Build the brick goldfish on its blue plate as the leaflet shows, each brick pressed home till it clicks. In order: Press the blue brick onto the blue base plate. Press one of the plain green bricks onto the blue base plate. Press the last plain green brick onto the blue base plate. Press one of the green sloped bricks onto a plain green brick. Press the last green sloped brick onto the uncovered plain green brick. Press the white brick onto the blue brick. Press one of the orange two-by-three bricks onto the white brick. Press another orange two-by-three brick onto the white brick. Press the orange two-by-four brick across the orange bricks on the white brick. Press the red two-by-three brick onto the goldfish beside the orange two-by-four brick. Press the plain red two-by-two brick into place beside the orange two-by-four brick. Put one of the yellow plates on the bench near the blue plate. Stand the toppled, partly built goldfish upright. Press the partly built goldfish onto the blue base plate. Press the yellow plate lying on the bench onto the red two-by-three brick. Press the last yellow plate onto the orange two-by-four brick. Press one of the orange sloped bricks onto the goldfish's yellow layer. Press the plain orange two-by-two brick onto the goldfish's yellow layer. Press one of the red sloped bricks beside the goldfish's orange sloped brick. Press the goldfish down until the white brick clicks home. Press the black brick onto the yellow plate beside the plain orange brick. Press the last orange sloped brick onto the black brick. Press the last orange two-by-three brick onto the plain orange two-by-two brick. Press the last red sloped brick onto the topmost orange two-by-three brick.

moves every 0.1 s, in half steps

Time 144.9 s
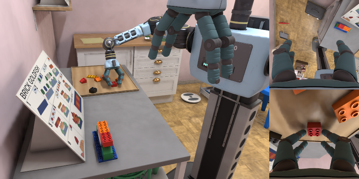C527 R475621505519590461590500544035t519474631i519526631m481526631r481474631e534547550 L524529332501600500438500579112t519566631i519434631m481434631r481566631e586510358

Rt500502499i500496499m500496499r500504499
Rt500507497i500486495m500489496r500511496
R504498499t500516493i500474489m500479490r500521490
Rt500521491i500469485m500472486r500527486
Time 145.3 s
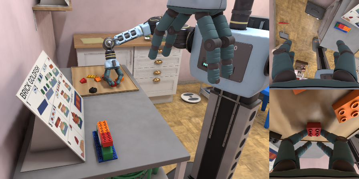C527 R475621505519590461590500544026t519478631i519521631m481511628r481489628e534547550 L524529332501600500438500579112t519566631i519434631m481434631r481566631e586510358

Rm500480489r500519489
Rt500522492i500467484m500485492r500515492
Rt500521492
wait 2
R501472496
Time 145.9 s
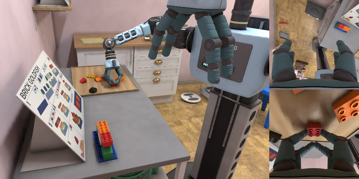C527 R475621505519590461590500544025t519480630i519521631m481506626r481495626e534547550 L524529332501600500438500579112t519566631i519434631m481434631r481566631e586510358

R503446485
R503420452500502500500e502500501
R504408413500504500500e486504495
R503412374500504500500
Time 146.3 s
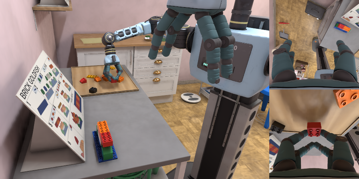C527 R475612499518590461590500543025t519480630i519521631m481506626r481495626e534547550 L524529332501600500438501579112t519566631i519434631m481434631r481566631e587510358

R503422345500504500500
R503438329500506500500
R503450321
R504462318498506500500
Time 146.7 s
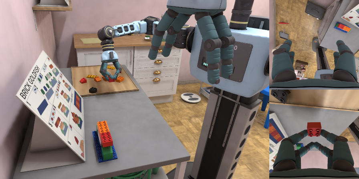C527 R475601475517591461592500540025t519480630i519521631m481506626r481495626e524547546 L524529332501600500438501579112t519566631i519434631m481434631r481566631e587509358

R503470314498506500500
R505476314498506500500
R505480312498506500500
R504486310498508500500
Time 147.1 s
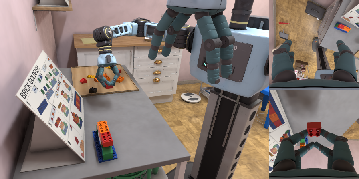C527 R475597447516591461593500538025t519480630i519521631m481506626r481495626e507549532 L524529332501600500438501579112t519566631i519434631m481434631r481566631e587509358

R504490310e407506366
R504496310499508502500e419500355
R503500314
R504506326499506502500
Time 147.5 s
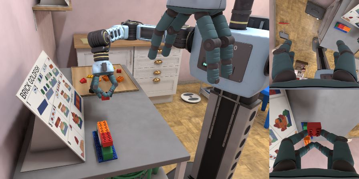C527 R475596418515591461594499535025t519480630i519521631m481506626r481495626e494549511 L524529332501600500438501579112t519566631i519434631m481434631r481566631e587509358

R503512347497506503500
R503518382
R503522417
R503518452499504502500
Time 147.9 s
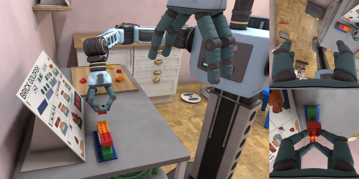C527 R475598397514590460594499533025t519480630i519521631m481506626r481495626e490550493 L524529331501600500438500579112t519566631i519434631m481434631r481566631e587509358

hold
hold
hold
hold
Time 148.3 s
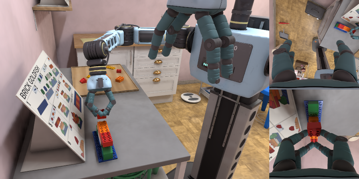C527 R475600394513590459595500532025t519480630i519521631m481506626r481495626e489551490 L524529332501600500438500579112t519566631i519434631m481434631r481566631e587509358

hold
hold
hold
R500500502
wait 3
R502504500501498498500t500520493i500466483
R500512500503496495500
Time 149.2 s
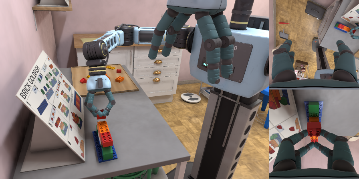C527 R475601394514591460595500532025t519479630i519521631m481506626r481495626e489551490 L524529332501600500438500579112t519566631i519434631m481434631r481566631e587509358

R500522500
R500528500
R502528500502498500500
R504524499
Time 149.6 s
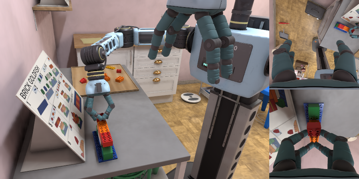C527 R474605394516591461594498533025t519479630i519520631m481506626r481495626e489552489 L524529332501600500438500579112t519566631i519434631m481434631r481566631e587509358

R504518501
R502512501
R502506501
hold
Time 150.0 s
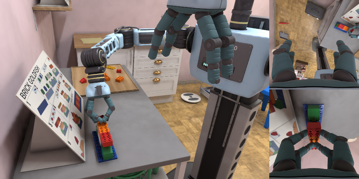C527 R475607394516591461594498534025t519479630i519520631m481506626r481495626e489553488 L524529332501600500438500579112t519566631i519434631m481434631r481566631e587509358

hold
R502502500
R504506499499502502500
R504508499
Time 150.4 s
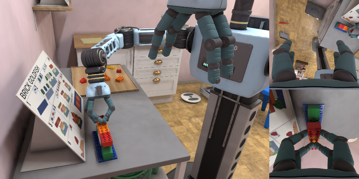C527 R475607394515591461594498533025t519479630i519520631m481506626r481495626e489553488 L524529332500600500438500579112t519566631i519434631m481434631r481566631e587509358

R503508497
R503508495
R503508495
hold
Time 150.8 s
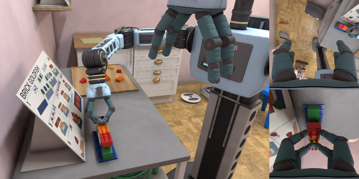C527 R475608394515591461594499533025t519479630i519520631m481506626r481495626e489554488 L524529332500600500438500579112t519566631i519434631m481434631r481566631e587509358

hold
R504504499
R502502500
R502500500
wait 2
Rt500518494i500471486
Rt500511498i500479493m500494499r500506499
Rt500494503i500500502m500518508r500482508
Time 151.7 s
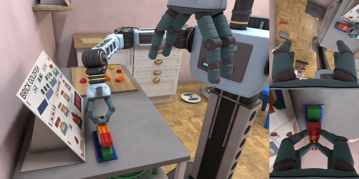C527 R475608394515591461594499533025t519479631i519521631m481506626r481494626e489554488 L524529332501600500438500579112t519566631i519434631m481434631r481566631e587509358

R502500500t500470504i500528504m500540509r500459509
Rt500463502i500537502m500555505r500445505
R502506500t500466497i500540497m500547499r500455503
Rt500480496m500529495r500469497
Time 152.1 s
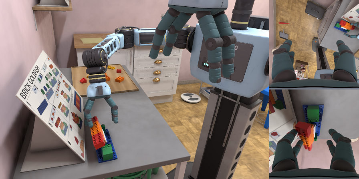C527 R475608394515591460594499533093t519443634i519552635m481553635r481451635e489554489 L524529332500600500438500579112t519566631i519434631m481434631r481566631e587510358

Rt500490497r500481495
Rt500496499r500489497
hold
hold
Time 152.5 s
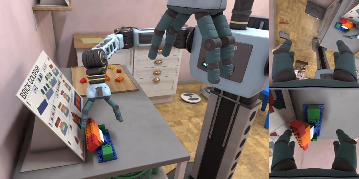C527 R475608394515591461594499533112t519433631i519565631m481566631r481435631e489554489 L524529332501600500438500579112t519566631i519434631m481434631r481566631e587509358

Ri500501500
hold
hold
R497490523502494501500t500507500i500493500m500494500r500506500
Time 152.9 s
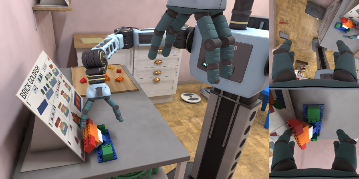C527 R475608394515591461594499533112t519433631i519566631m481566631r481434631e489554489 L524529331501600500438500579112t519566631i519434631m481434631r481566631e587509358

R489484550504488501500t500513500i500487500m500488500r500512500
R476482592507478504500i500488500m500488500r500512500
R466484627509470504500t500509500i500488500m500489500r500511500
R460490653512464505500t500495500i500488499m500489500r500511500
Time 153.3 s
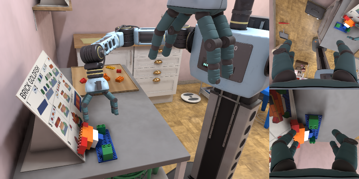C527 R472606404516592465591500541090t519446631i519553631m481553631r481447631e490553496 L524529331501600500438500579112t519566631i519434631m481434631r481566631e587509358

R456494669514460507500i500488494m500489496r500511497
R455500675514460507500i500487488m500489491r500511492
R456502679514458509500i500483483m500485484r500514485e528484586
R456504679514458509500i500486485m500485484r500515483
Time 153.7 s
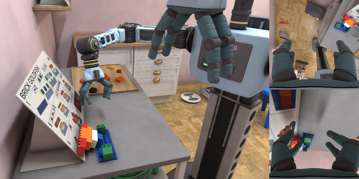C527 R464605431519595474581500559080t519440631i519536621m481539624r481461625e494551511 L524529332501600500438500579112t519566631i519434631m481434631r481566631e587509358

R456506679515458511500m500488487r500512486
R456508681513458511500t500505501i500501501m500501501r500499501
R454510681513458511500t500514501i500494500m500495501r500505501
R455510683511458512500t500509500i500498498m500498497r500503497
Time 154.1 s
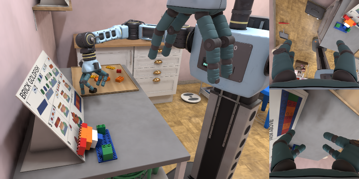C527 R457607458518597484566501575067t519445632i519528615m481530616r481469617e500550523 L524529332501600500438500579112t519566631i519434631m481434631r481566631e587509358

R455512683511458512500t500509499i500498496m500497495r500503495
R455512683511458514500t500509494r500501496
R455514683510458514500t500510490m500500498r500500498
R453516684510460516500t500517483
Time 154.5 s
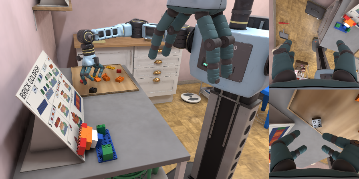C527 R449609486514599492547501588051t519459627i519526611m481527611r481473612e507549532 L524529332501600500438500579112t519566631i519434631m481434631r481566631e587509358

R453516684508460517500t500514485
R453520684508460517500t500508493i500498499m500498499r500502499
R455522683508460517500t500502501i500491496m500490496r500510495
R458524670506462515500t500500499i500501500m500501500r500500499
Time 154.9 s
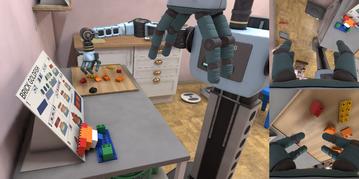C527 R441612514507600497528501596036t519472615i519524610m481524610r481476610e511549536 L524529332501600500438500579112t519566631i519434631m481434631r481566631e587509358

R464526650505466513500t500504496i500498499m500498499r500502499
R472526618505474511500t500502496i500505502m500505502r500495502
R481524585504480509500
R489516550
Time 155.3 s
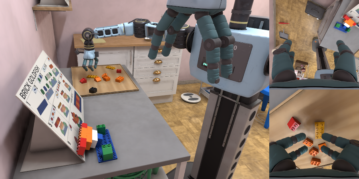C527 R436616534502600499512501599035t519474611i519525610m481525610r481475610e511549536 L524529332501600500438500579112t519566631i519434631m481434631r481566631e587509358

hold
R500502510
hold
hold
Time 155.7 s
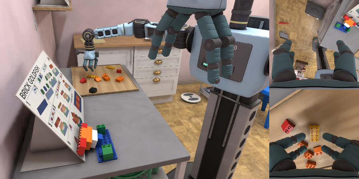C527 R435617537500600500510500600036t519474611i519526611m481526611r481474611e511550536 L524529332501600500438500579112t519566631i519434631m481434631r481566631e587509358

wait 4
R503498497
hold
hold
hold
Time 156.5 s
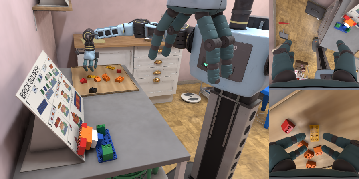C527 R435617537500600500510500600036t519474611i519526611m481526611r481474611e511550536 L524529332501600500438500579112t519566631i519434631m481434631r481566631e587509358

R504526499
R504552499
R504568499
R502562501
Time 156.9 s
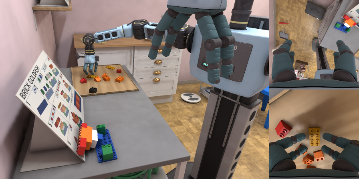C527 R435625537501600500510500600036t519474611i519526611m481526611r481474611e510551535 L524529332501600500438500579112t519566631i519434631m481434631r481566631e587509358

R502546501
R504526501
R504512499
hold
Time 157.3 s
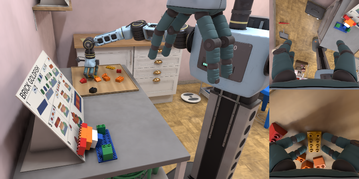C527 R435630537500600500510500600036t519474611i519526611m481526611r481474611e509552534 L524529332501600500438500579112t519566631i519434631m481434631r481566631e587509358

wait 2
Rt500503498i500496498m500496498r500504498
Rt500510498i500490498m500490498r500510498
Ri500490499r500510499
Rt500506499i500495499m500494499r500505499
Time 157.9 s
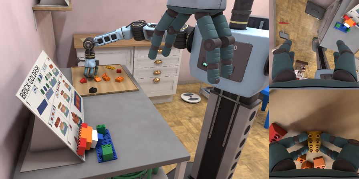C527 R435630537500600500510500600024t519481610i519520610m481520610r481480609e509552534 L524529332501600500438500579112t519566631i519434631m481434631r481566631e587509358

Rt500500499i500499499m500499499r500501499
Rt500501498i500496496m500496497r500503497
Ri500497497
Rt500503499i500496498m500496498r500504498
Ri500496499m500496499
Rt500503499m500496498r500504498
Ri500495498m500495498r500505498
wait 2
R502500500
R502496500
R502494500
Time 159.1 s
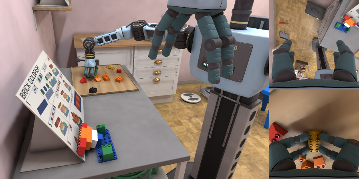C527 R435629537500600500510500600020t519482608i519518608m481518608r481482608e509552534 L524529332501600500438500579112t519566631i519434631m481434631r481566631e587509358

R504486499
R504464493500502500500
R509440479500504500500
R521420442500512500500
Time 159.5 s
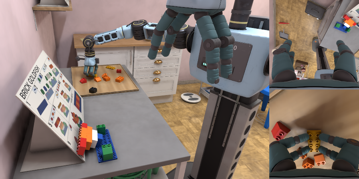C527 R435626536500600500510500599020t519482608i519518608m481518608r481482608e510551535 L524529332501600500438501579112t519566631i519434631m481434631r481566631e587509358

R533412398500522500500
R545418358500530500500
R551428334500534500500
R554440321500536500500
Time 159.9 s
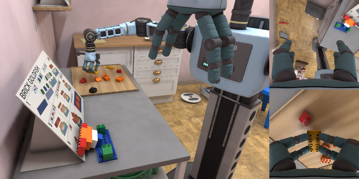C527 R441613518500600500523500597020t519482608i519518608m481518609r481482609e514548539 L524529332501600500438500579112t519566631i519434631m481434631r481566631e587509358

R557450314500538500500
R558460310498538499500
R560466309498540499500
R560472309498540499500
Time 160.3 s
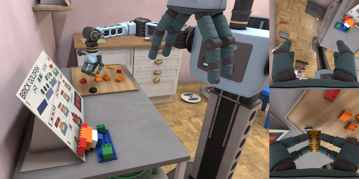C527 R449606489499600500542500591020t519482608i519518608m481518609r481482609e510548536 L524529332501600500438501579112t519566631i519434631m481434631r481566631e587509358

R559476307500540498500
R559478307500538498500e427512410
R559480307500538498500
R557482308498538500500
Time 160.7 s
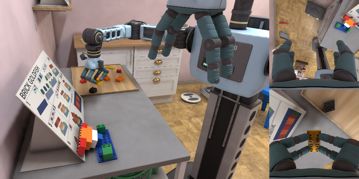C527 R457603460500600501560499580020t519482608i519518608m481518609r481482609e500551523 L524529332501600500438501579112t519566631i519434631m481434631r481566631e587509358

R558484310498540500500
R558488310498540500500
R558490310498540500500
R558492310498538500500
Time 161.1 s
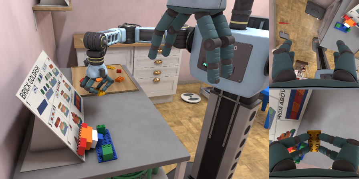C527 R465601431500600501576500565020t519482608i519518608m481518609r481482609e491552502 L524529332501600500438501579112t519566631i519434631m481434631r481566631e587509358

R558494310498538500500
R558498310498538500500e502496325
R556502312499538502500
R553506323499536502500
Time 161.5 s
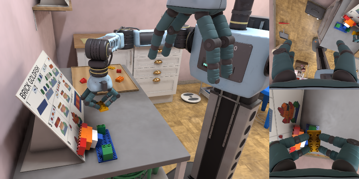C527 R473601401501600501587499549020t519482608i519518608m481518609r481482609e490552475 L524529331501600500438500579112t519566631i519434631m481434631r481566631e587510358

R547508343499534502500
R539514378499526502500
R529516413499520502500
R517514451
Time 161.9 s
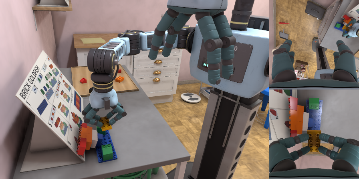C527 R480603380500600502594499535020t519482608i519518608m481518609r481482609e497552454 L524529331500600500438500579112t519566631i519434631m481434631r481566631e586510358

hold
hold
R500502500
R500500502498500500500
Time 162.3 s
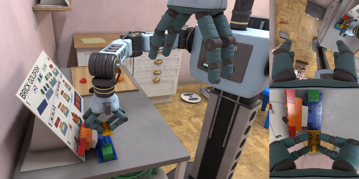C527 R481604377500600501595500532020t519482608i519518608m481518609r481482609e499552451 L524529331501600500438500579112t519566631i519434631m481434631r481566631e586510358

hold
R501498506
R500496525498504500500
R495496550498508500500
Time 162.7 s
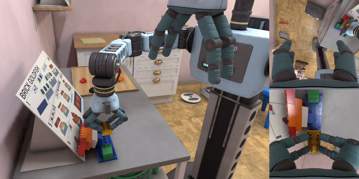C527 R480604378500600500595500531020t519482608i519518608m481518609r481482609e498552452 L524529331500600500438500579112t519566631i519434631m481434631r481566631e586510358

R489510593500516500500
R485530629500522500500
R483550656500528500500
R482566669500530500500
